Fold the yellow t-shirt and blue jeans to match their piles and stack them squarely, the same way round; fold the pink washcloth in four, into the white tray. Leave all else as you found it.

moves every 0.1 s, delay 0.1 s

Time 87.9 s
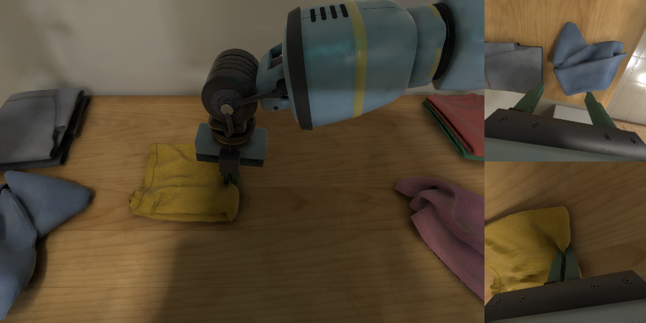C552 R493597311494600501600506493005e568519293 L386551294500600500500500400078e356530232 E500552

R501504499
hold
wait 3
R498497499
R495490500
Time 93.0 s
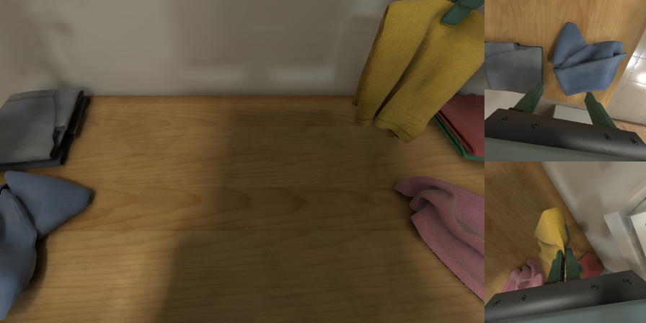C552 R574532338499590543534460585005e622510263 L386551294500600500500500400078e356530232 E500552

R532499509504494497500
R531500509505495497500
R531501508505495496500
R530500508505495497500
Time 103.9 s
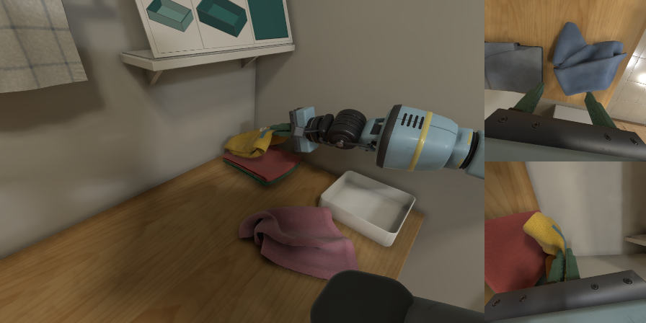C532 R521571404432531566478405522005e615548316 L373559191500600500571500430078e396538125 E455532

hold
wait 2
R502504498499500499500
R504508496497500497500
R505511494496500495500
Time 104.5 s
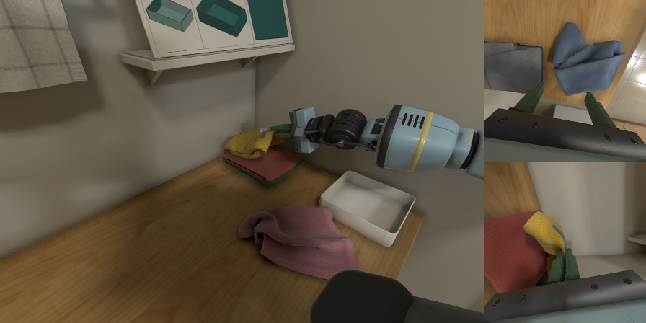C532 R521573404432533566477405523005e615548316 L373559191500600500571500430078e396538125 E455532

R505513493495500495500
R506516493494500495500
R506518494494500494500
R506519494494499494500
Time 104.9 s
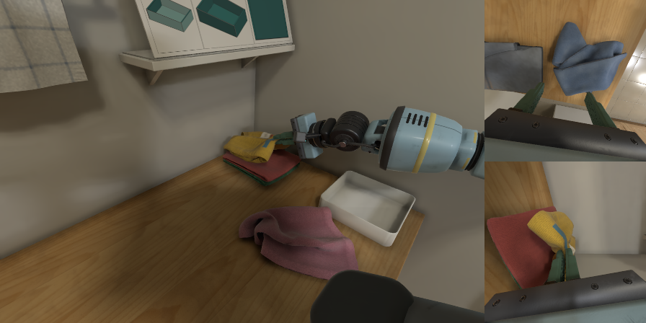C532 R524579401435543563470410530005e616548315 L373559191500600500571500430078e396538125 E455532

R506521494494499494500
R506521494494500493500
R504520495494500493500
R503517496494500494500
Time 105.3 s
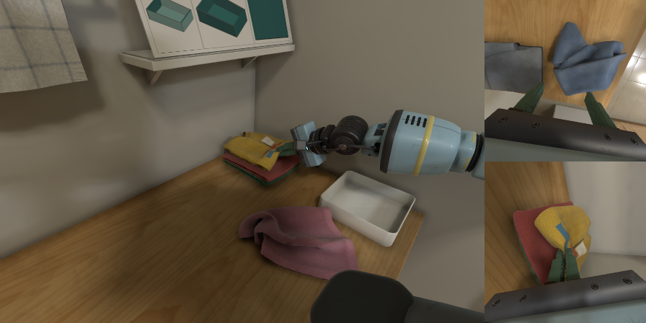C532 R526588399440554559461416538005e616548315 L373559191500600500571500430078e396538125 E455532

R502514497494500495500
R502511498495500496500
R501509499497500496500
R501506499498500498500
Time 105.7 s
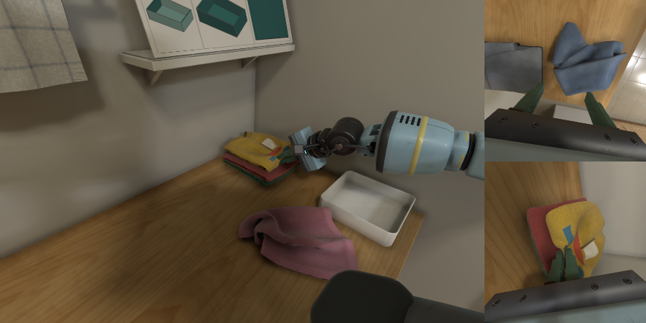C532 R527593398444563554455422544005e614548317 L373559191500600500571500430078e396538125 E455532

hold
hold
hold
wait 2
R498495502
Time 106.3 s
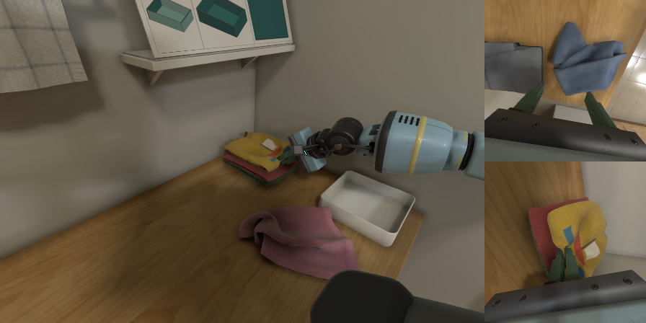C532 R528594398444564554455423545005e614548317 L373559191500600500571500430078e396538125 E455532

R495488505500500500500
R494483506
R494481505501500501500
R494479505
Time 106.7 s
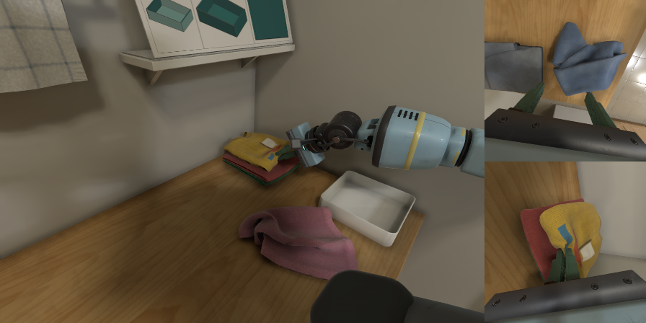C532 R526590399445564553455423545005e613548318 L373559191500600500571500430078e396538125 E455532

R494477506502500501500
R494476505
R495475503501500501500
R495473502
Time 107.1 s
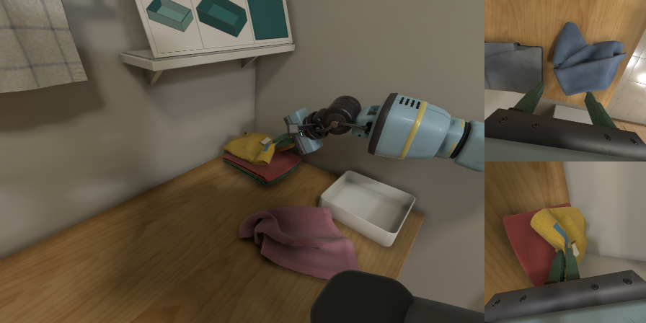C532 R523580401444562555456421543005e611547320 L373559191500600500571500430078e396538125 E455532

R496471502
R496470502
R496469501
R495468499
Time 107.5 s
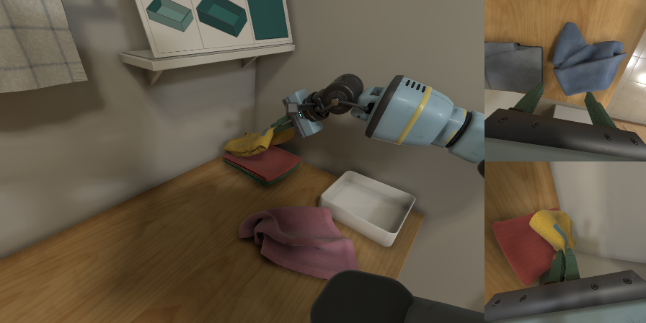C532 R521567402443561555456421543005e609546322 L373559191500600500571500430078e396538125 E455532

R496468498
R497467494499500498500e491492506
R498466489497500497500e490490507
R497465482496500496500e490489507 Le502498499
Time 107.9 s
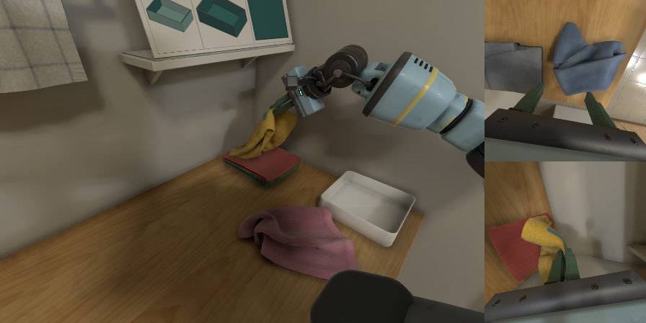C532 R520554401444562555455422544005e606544324 L373559191500600500571500430078e396538125 E455532

R497468478496500496500e490490506 Le500503502
R494474476496500496500
R492483475495500495500
R487491475495500494500
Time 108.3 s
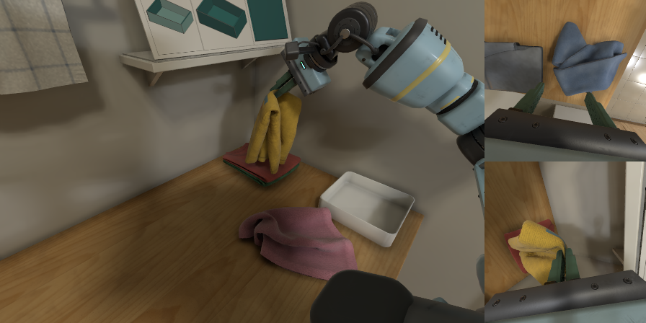C532 R518540392448569551451427548005e602540327 L373559191500600500571500430078e396539125 E455532

R483495474495500495500
R479497473495500495500
R476497470494500494500
R474497468494500494500
